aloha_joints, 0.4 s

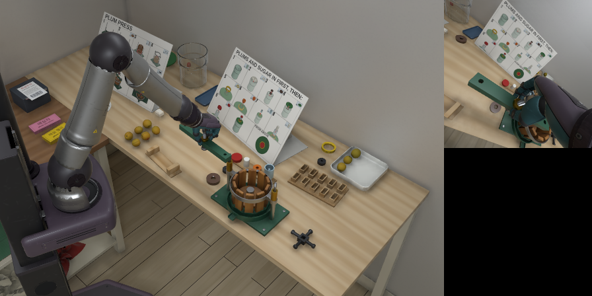R joints -5 27 10 117 48 -1 -54, 515 139 222, -1 0 -100, 95 32 -1, 22, tips 15 28 124, 24 65 126, 7 65 126, -10 42 56, -22 41 51. Torso joints 746. Base. Camera 7 -1048 1391, 32 66 -68, 90 -43 1
[-0.086, 0.473, 0.181, 2.049, 0.836, -0.019, -0.945, 0.23, 0.015, 0.028, 0.124, 0.024, 0.065, 0.126, 0.007, 0.065, 0.126, -0.010, 0.042, 0.056, -0.022, 0.041, 0.051, 0.746, 0.000, 0.000, 0.000]

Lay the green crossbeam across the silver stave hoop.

[0.210, 0.501, 0.205, 1.872, 0.731, 0.232, -1.085, 0.07, 0.019, 0.062, 0.110, 0.022, 0.047, 0.119, 0.006, 0.048, 0.118, -0.010, 0.041, 0.057, -0.021, 0.041, 0.051, 0.747, 0.000, 0.000, 0.000]
